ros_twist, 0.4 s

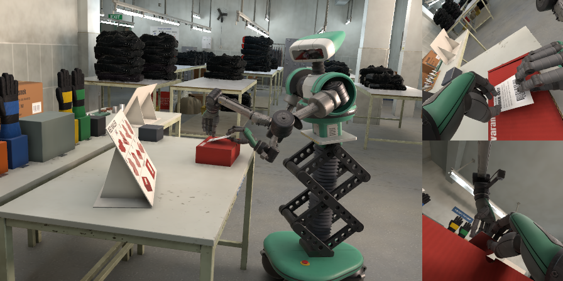R 494 52 892, 92 -35 -17, 16 -5 99, 3, tips 15 43 123, 21 60 125, 4 61 124, -12 58 121, -27 60 110. L 570 39 902, 0 -2 -100, 5 100 -2, 20, tips 15 -29 124, 21 -64 125, 4 -64 125, -13 -65 122, -28 -67 110. Base. Camera 853 2026 1305, -13 -97 -21, -99 13 5

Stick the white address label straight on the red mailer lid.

right_twist: {linear: {x: 0.000, y: 0.000, z: 0.000}, angular: {x: 0.00, y: 0.00, z: 0.00}}
right_gripper: {position: 0.005}
right_thumb: {thumb_x: 0.000, thumb_y: -0.002, thumb_z: 0.000}
right_index: {index_x: 0.000, index_y: -0.007, index_z: 0.000}
right_middle: {middle_x: 0.000, middle_y: -0.004, middle_z: 0.000}
right_ring: {ring_x: 0.000, ring_y: 0.000, ring_z: 0.000}
right_little: {little_x: 0.000, little_y: 0.000, little_z: 0.000}
left_twist: {linear: {x: -0.029, y: -0.035, z: -0.070}, angular: {x: 0.04, y: -0.01, z: -0.09}}
left_gripper: {position: 0.020}
left_thumb: {thumb_x: 0.000, thumb_y: 0.000, thumb_z: 0.000}
left_index: {index_x: 0.000, index_y: 0.000, index_z: 0.000}
left_middle: {middle_x: 0.000, middle_y: 0.000, middle_z: 0.000}
left_ring: {ring_x: 0.000, ring_y: 0.000, ring_z: 0.000}
left_little: {little_x: 0.000, little_y: 0.000, little_z: 0.000}
cmd_vel: {linear: {x: 0.000, y: 0.000}, angular: {z: 0.000}}
